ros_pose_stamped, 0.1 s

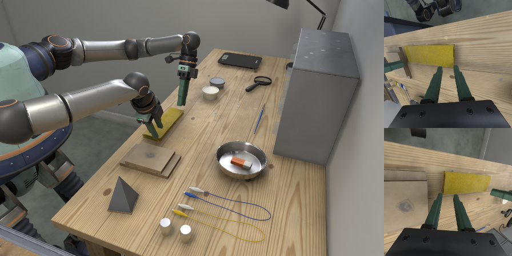R 467 164 932, 0 43 -90, 1 90 43, 28. L 469 363 931, 0 -42 -91, 0 91 -42, 28. Camera 831 -493 1461, -28 77 -57, 93 36 2
right_pose: {position: {x: 0.4673, y: 0.1643, z: 0.9322}, orientation: {x: -0.004, y: -0.975, z: -0.220, w: 0.003}}
right_gripper: {position: 0.0275}
left_pose: {position: {x: 0.4693, y: 0.3629, z: 0.9312}, orientation: {x: 0.001, y: 0.976, z: -0.216, w: 0.002}}
left_gripper: {position: 0.0279}

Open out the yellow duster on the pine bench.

right_pose: {position: {x: 0.4675, y: 0.1653, z: 0.9162}, orientation: {x: -0.013, y: -0.975, z: -0.220, w: 0.002}}
left_pose: {position: {x: 0.4713, y: 0.3624, z: 0.9162}, orientation: {x: 0.010, y: 0.976, z: -0.216, w: 0.001}}
